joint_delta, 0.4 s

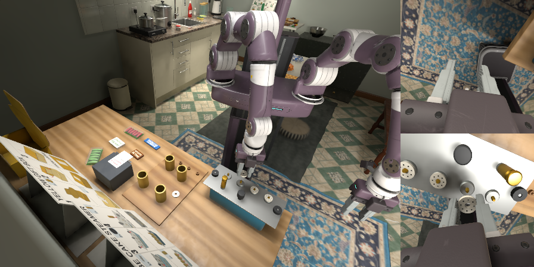R joints -28 33 33 92 0 22 19, 395 -9 151, 0 0 -100, 16 -99 0, 28. L joints 21 37 32 78 0 33 -27, 469 343 172, 0 0 -100, -12 -99 0, 38. Torso joints 869. Base. Camera 928 -77 746, -75 -16 -64, -26 96 6

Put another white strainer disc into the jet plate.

R500515506492505484496492 L501499500501501500499500 B500500500
